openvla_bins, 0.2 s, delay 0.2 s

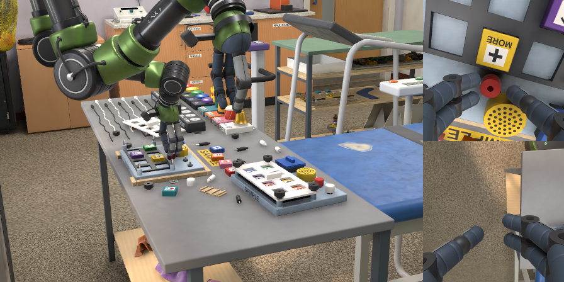R 37 -69 993, 4 95 30, -35 -27 90, 20, tips 0 -19 145, 12 18 147, -12 18 147. L -123 25 1711, 5 96 27, -47 -21 85, 28, tips 0 23 145, 12 -22 146, -12 -22 147. Base. Camera 1387, -3 -95 -30

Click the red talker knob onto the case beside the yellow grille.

128 128 128 128 128 128 41 128 128 128 128 128 128 128 128 128 128 129 129 128 128 128 60 128 128 128 128 128 128 128 128 128 128 128 128
